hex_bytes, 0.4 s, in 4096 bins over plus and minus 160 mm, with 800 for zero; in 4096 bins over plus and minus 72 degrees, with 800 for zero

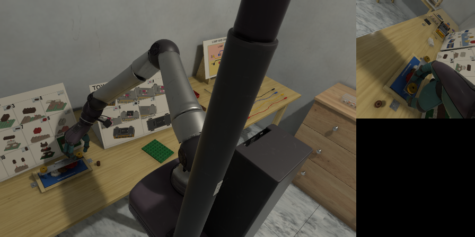R -299 785 703, 1 100 0, -67 0 -75, 37, tips 15 21 124, 23 73 125, 6 73 125, -10 41 64, -22 40 58. Base. Camera 1621, 9 61 79, 99 -14 0

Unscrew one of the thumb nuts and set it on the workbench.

80B7F97FC7F87FDD529CB8008008008008008008008008008007F781180C7FB813800800800
